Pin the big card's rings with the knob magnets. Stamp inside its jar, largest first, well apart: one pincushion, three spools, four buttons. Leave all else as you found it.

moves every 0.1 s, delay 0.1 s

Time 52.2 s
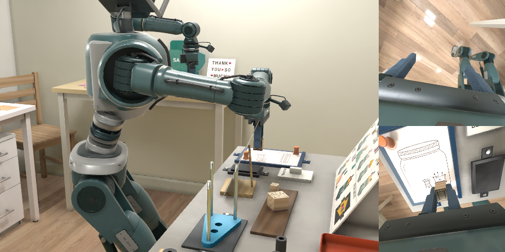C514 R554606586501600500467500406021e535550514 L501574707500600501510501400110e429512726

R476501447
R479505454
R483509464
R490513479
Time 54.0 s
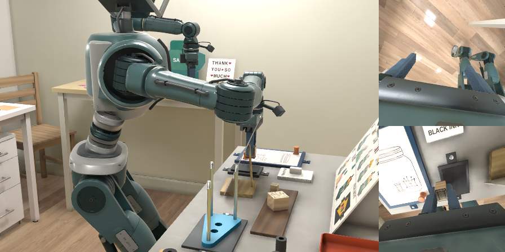C514 R549606576500600500467499406021e530550504 L501574707500600501510501400110e429512726

R522500551
R522500550
R520505546
R517511538
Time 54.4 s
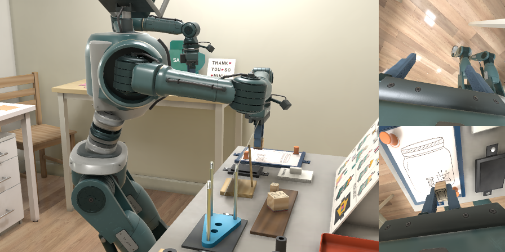C514 R559606599499600499467499406021e540551530 L501574707500600501510501400110e429512726

R510516522
R504517509
R501514501
R501510500
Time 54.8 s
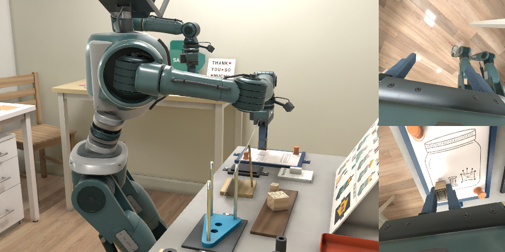C514 R562613608500600500467500406021e541554537 L501574707500600501510501400110e429512726

hold
R500503500
hold
hold
R500498500
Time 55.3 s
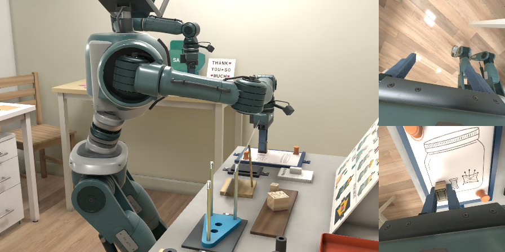C514 R563614608500600500467500406021e541554537 L501574707501600501510501400110e429512726

R499492498
R497484492
R493477482
R486483467
